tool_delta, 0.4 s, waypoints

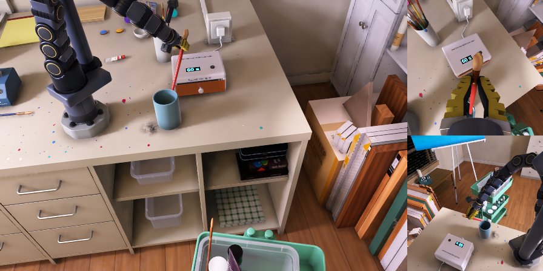R -100 574 932, 32 74 60, 89 -1 -46, 6. Camera 1611, -4 73 68, 100 5 0

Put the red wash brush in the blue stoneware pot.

R486472487499510503494
